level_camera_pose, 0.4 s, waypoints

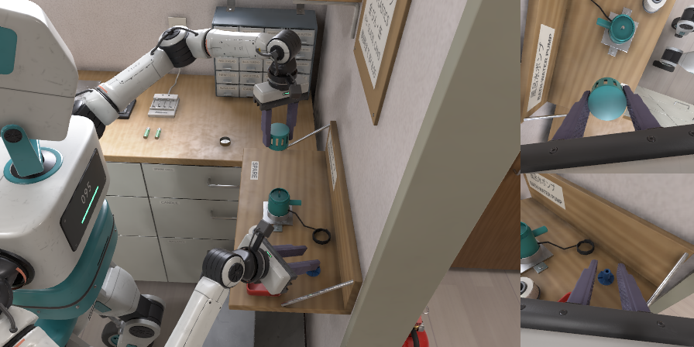R 129 793 553, 69 55 47, 56 1 -83, 36. L 66 694 864, 0 100 0, -90 0 -44, 57. Base. Camera 860, 2 69 72, 100 -3 0
R532698388569555547556501417036 L516674466500600500410500456057 B500500500

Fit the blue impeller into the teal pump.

R537707391569554547556500417036 L516674466500600500410500456047
